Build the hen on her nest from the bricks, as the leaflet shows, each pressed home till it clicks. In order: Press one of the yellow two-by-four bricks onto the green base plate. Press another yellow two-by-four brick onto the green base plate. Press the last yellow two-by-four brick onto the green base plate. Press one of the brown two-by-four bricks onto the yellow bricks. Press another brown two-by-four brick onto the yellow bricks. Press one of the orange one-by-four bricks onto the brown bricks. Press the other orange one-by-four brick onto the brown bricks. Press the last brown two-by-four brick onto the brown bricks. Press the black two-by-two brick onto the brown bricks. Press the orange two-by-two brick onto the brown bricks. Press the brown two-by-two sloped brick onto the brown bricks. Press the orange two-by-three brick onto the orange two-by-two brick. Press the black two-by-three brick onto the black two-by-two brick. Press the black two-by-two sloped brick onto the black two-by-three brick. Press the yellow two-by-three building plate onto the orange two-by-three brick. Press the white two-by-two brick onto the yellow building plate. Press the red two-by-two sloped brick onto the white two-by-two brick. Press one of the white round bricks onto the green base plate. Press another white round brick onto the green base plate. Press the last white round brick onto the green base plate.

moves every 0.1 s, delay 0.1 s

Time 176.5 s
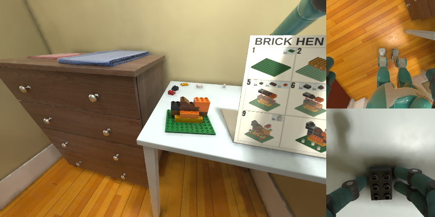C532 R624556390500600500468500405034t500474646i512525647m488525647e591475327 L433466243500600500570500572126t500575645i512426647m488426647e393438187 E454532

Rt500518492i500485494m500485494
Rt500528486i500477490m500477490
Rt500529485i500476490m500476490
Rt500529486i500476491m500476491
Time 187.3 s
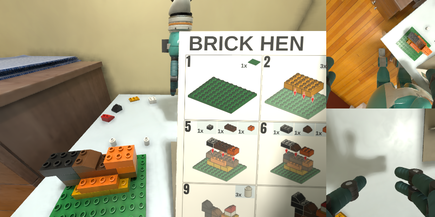C532 R509531332500600498493498400040t500471645i512528647m488528647e579449331 L433467243500600500570500572126t500575645i512426647m488426647e394438187 E454532

E565534
E597550
E617560
E619561
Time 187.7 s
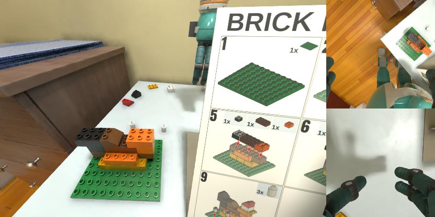C541 R538528326500600498465498406040t500471645i512528647m488528647e605445305 L441463262500600500587500549126t500575645i512426647m488426647e387435219 E470541

E604554
E572538
hold
hold
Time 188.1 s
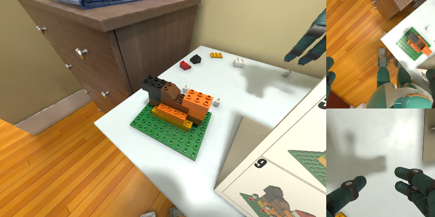C552 R574523305499600499432498427040t500471645i512528647m488528647e628440261 L459459284500600500599500512126t500575645i512426647m488426647e393430265 E493552

hold
hold
hold
hold
R499500502t500499500i500501500m500501500
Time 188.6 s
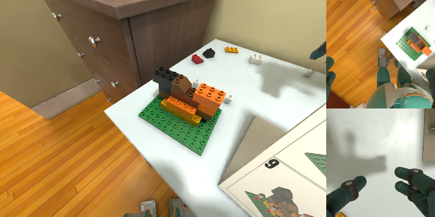C554 R578523301499600499428498431040t500471645i512528647m488528647e629440254 L462458287500600500600500506126t500575645i512426647m488426647e395429272 E496554

R493502509500497500500
R486504519500492500500
R478507531500485500500i500501500
R472509540501479500500
